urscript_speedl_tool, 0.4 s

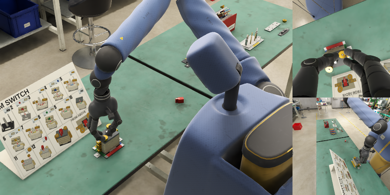R -162 1124 1207, 0 100 0, -91 0 -42, 11, tips 0 -18 176, 15 16 178, -15 17 178. Base. Camera 1236, 0 62 79, 100 0 0

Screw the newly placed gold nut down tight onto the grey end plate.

speedl(in_tool([-0.004, 0.001, 0.000, -0.01, 0.00, -1.77]), a=5)
rq_move(234)
set_thumb([0.000, 0.000, 0.000])
set_index([0.000, 0.000, 0.000])
set_middle([0.000, 0.000, 0.000])
set_base([0.000, 0.000, 0.000])
